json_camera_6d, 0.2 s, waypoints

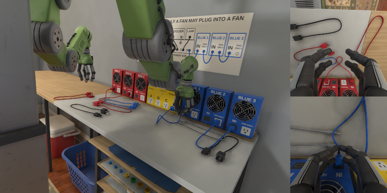R 199 84 903, -6 95 31, -77 -24 59, 0, tips 18 -7 147, 18 7 147, -18 16 146, -18 -15 145. L -355 -107 1013, -4 95 32, -75 -24 61, 34, tips 18 25 147, 18 -25 147, -18 -25 147, -18 25 147. Base. Camera 344, 9 -96 -26
{"right": {"position": [0.199, 0.084, 0.903], "rotation": [-0.633, 0.204, -0.747, -0.772, -0.238, 0.590], "gripper": 0.000, "thumb": [0.018, -0.007, 0.147], "index": [0.018, 0.007, 0.147], "middle": [-0.018, 0.016, 0.146], "ring": [-0.018, -0.015, 0.145]}, "left": {"position": [-0.355, -0.107, 1.013], "rotation": [-0.657, 0.218, -0.722, -0.753, -0.238, 0.613], "gripper": 0.034, "thumb": [0.018, 0.025, 0.147], "index": [0.018, -0.025, 0.147], "middle": [-0.018, -0.025, 0.147], "ring": [-0.018, 0.025, 0.147]}, "base": [0.000, 0.000, 0.000]}

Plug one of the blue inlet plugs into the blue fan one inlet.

{"right": {"position": [0.202, 0.084, 0.907], "rotation": [-0.633, 0.206, -0.746, -0.772, -0.237, 0.589], "gripper": 0.000, "thumb": [0.018, 0.024, 0.127], "index": [0.018, -0.034, 0.116], "middle": [-0.018, -0.024, 0.121], "ring": [-0.018, 0.023, 0.122]}, "left": {"position": [-0.355, -0.107, 1.013], "rotation": [-0.657, 0.218, -0.722, -0.753, -0.240, 0.613], "gripper": 0.034, "thumb": [0.018, 0.025, 0.147], "index": [0.018, -0.025, 0.147], "middle": [-0.018, -0.026, 0.147], "ring": [-0.018, 0.026, 0.147]}, "base": [0.000, 0.000, 0.000]}
